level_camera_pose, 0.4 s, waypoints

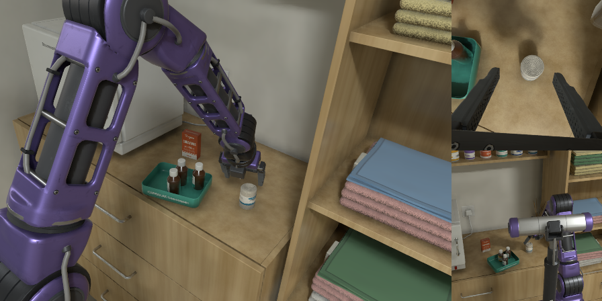R 84 548 746, 15 83 53, 96 0 -29, 76. Camera 1480, 4 53 85, 100 -7 0
R521637437515583553596500471076

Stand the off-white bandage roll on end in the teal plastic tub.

R526652443518583553595500468076
